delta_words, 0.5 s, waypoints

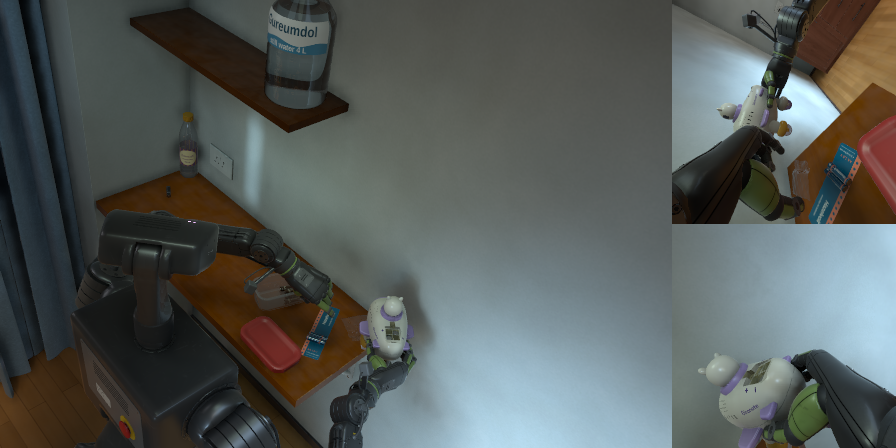R 282 1121 957, -3 11 99, 100 4 3, 73, tips 14 3 125, 20 92 126, 4 90 125, -12 85 121, -28 104 102. L 116 1141 1078, 38 89 27, -77 14 62, 44, tips 15 -6 124, 15 -87 125, 6 -43 74, -10 -40 66, -22 -39 59. Base. Camera 1271, 9 62 78, 99 -14 0

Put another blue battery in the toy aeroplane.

R right 76 down 1 near 78 tipaway 0 close 15t505554487i500463495m501480497r500500500l500501499 L right 17 down 70 away 8 tipnear 19 ccw 16 tipleft 20 close 1t500500500i500500500m500500500r500500500l500500500
